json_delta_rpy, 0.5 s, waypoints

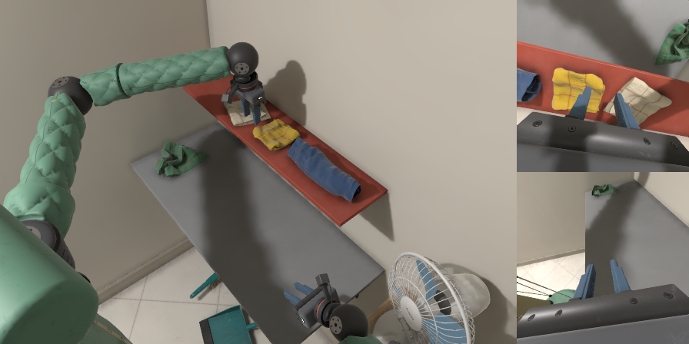R 581 37 156, -6 84 -53, 100 7 0, 28. L 748 481 394, 13 0 -99, -6 100 0, 42. Base. Camera 208 -330 1164, 39 57 -72, 82 -57 0

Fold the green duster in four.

{"right": {"position": {"x": 0.5, "y": -0.2, "z": -0.4}}, "left": {"position": {"x": -78.6, "y": 77.3, "z": -16.1}, "rotation": {"roll": 0.5, "pitch": -5.4, "yaw": 0.0}, "grip": 0.32}}
